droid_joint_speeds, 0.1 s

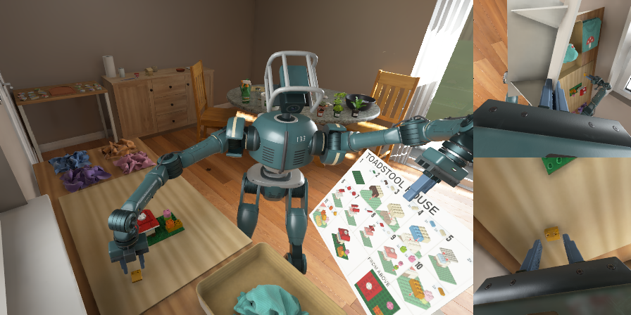R joints 79 47 -75 43 -100 89 -35, 567 -490 64, 0 0 -100, -49 87 0, 42. L joints 131 39 -112 52 138 -99 34, 541 279 430, 13 -48 -87, 24 -83 50, 3. Torso joints 307. Base. Camera 1103 -117 828, -86 -7 -50, -10 99 3

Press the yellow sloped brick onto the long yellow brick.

[0.00, 0.00, 0.00, 0.00, 0.00, 0.00, 0.00, 0.62, 0.00, 0.00, 0.00, 0.00, 0.00, 0.00, 0.00, 1.00, 0.000, 0.000, 0.000, 0.00]
